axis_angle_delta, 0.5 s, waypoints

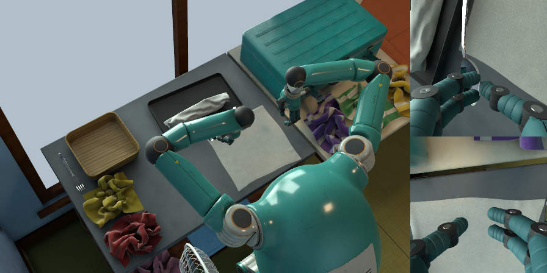R 405 -216 882, -3 1 -100, -100 2 3, 22, tips 0 -21 146, 12 18 147, -12 18 147. L 469 47 878, 38 13 -92, -86 -32 -40, 0, tips 0 9 144, 12 -6 146, -12 -6 146. Base. Camera -315 635 2466, 43 -29 -85, -53 -85 2

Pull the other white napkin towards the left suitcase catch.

right position: 0.0 0.0 0.0; rotation: -0.34 -0.61 0.71 0.7; gripper: 2.2; thumb: 0.0 0.1 0.0; index: 0.0 0.1 0.0; middle: 0.0 0.1 0.0
left position: -5.4 -4.3 -2.1; rotation: 0.05 -0.08 -1.00 16.6; gripper: 0.0; thumb: 0.0 -1.7 -0.9; index: 0.0 1.4 -0.7; middle: 0.0 1.3 -0.7
base: 0.0 0.0 0.0
